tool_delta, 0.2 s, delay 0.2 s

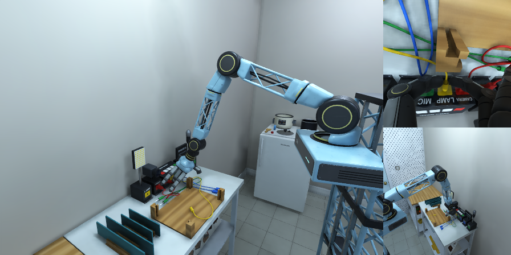R -82 673 1137, -42 90 11, -46 -11 -88, 12, tips 0 -20 158, 30 125 157, 0 15 161, -30 126 156. Camera 710, 0 28 96, 100 -1 0

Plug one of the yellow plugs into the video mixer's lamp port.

R504500500500500500499t500503500i500500500m500500499r500500500
